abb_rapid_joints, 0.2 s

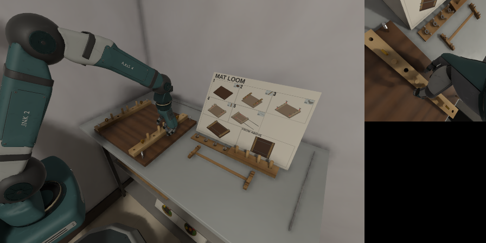R joints -1 25 103 52 81, 546 43 57, -11 59 -80, 14 -79 -60, 37, tips 15 11 125, 15 82 126, 7 44 74. Torso joints 486. Base. Camera 194 -486 526, 55 61 -57, 73 -69 -4
MoveAbsJ [-0.9,24.9,103.4,52.0,80.7], vmax, fine, tool0;
g_MoveTo 37.0;
Set_thumb [15.1,10.9,124.6];
Set_index [14.8,82.1,125.9];
Set_middle [6.5,43.7,73.8];
Set_torso [485.9];
Set_base [0.0,0.0,0.0];

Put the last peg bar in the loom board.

MoveAbsJ [-0.5,23.3,102.4,54.5,80.7], vmax, fine, tool0;
g_MoveTo 37.4;
Set_thumb [15.3,10.2,124.6];
Set_index [14.8,82.3,125.9];
Set_middle [6.5,43.2,73.7];
